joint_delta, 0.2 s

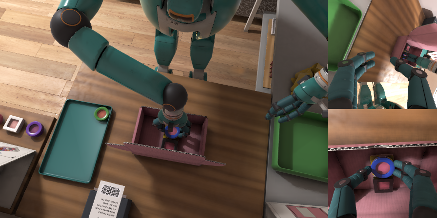R joints 105 32 -93 86 -91 69 168, 498 2 33, 6 1 -100, 3 100 1, 47, tips 0 -32 145, 12 32 146, -12 32 146. L joints 33 60 11 118 -97 94 -32, 457 298 172, 31 -43 -85, 28 -81 52, 34, tips 0 26 146, 12 -25 146, -12 -24 147. Torso joints 443. Base. Camera 751 19 817, -39 -6 -92, -14 99 -1

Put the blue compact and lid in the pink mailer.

R500500500501500500500487t500501500i500499500m500500500 L500500500500500500500501t500500500i500501500m500500500
